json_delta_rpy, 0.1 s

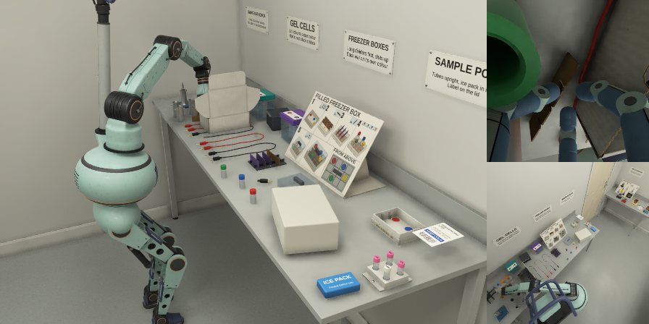R 429 354 46, -5 -35 -94, -26 -90 35, 21, tips 0 -18 146, 16 9 147, -16 10 147. Base. Camera -243 -1789 813, 34 84 -43, 92 -39 -4

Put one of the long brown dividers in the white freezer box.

{"arm": {"position": {"x": -0.1, "y": -0.3, "z": -3.3}, "grip": 0.14}}
